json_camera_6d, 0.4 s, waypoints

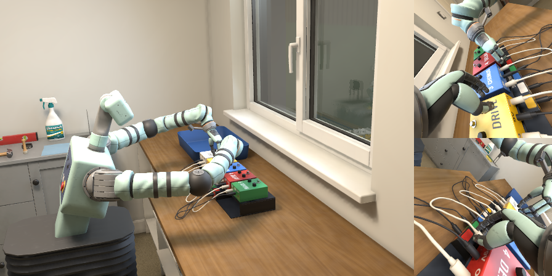R 51 181 1899, 4 96 28, -42 -24 87, 7, tips 16 32 104, 21 51 106, 4 51 106. L 44 75 2036, 6 96 28, -65 -18 74, 20, tips 13 -23 104, 20 -55 105, 6 -56 106. Base. Camera 804, -5 -96 -29
{"right": {"position": [0.051, 0.181, 1.899], "rotation": [-0.904, 0.152, -0.399, -0.425, -0.239, 0.873], "gripper": 0.007, "thumb": [0.016, 0.032, 0.104], "index": [0.021, 0.051, 0.106], "middle": [0.004, 0.051, 0.106]}, "left": {"position": [0.044, 0.075, 2.036], "rotation": [-0.761, 0.224, -0.609, -0.647, -0.178, 0.742], "gripper": 0.020, "thumb": [0.013, -0.023, 0.104], "index": [0.020, -0.055, 0.105], "middle": [0.006, -0.056, 0.106]}, "base": [0.000, 0.000, 0.000]}

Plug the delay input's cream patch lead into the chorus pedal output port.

{"right": {"position": [0.047, 0.184, 1.900], "rotation": [-0.909, 0.150, -0.389, -0.415, -0.239, 0.878], "gripper": 0.015, "thumb": [0.013, 0.024, 0.104], "index": [0.020, 0.054, 0.105], "middle": [0.005, 0.054, 0.105]}, "left": {"position": [0.046, 0.077, 2.037], "rotation": [-0.761, 0.222, -0.610, -0.647, -0.179, 0.741], "gripper": 0.019, "thumb": [0.013, -0.024, 0.104], "index": [0.020, -0.055, 0.105], "middle": [0.006, -0.056, 0.106]}, "base": [0.000, 0.000, 0.000]}
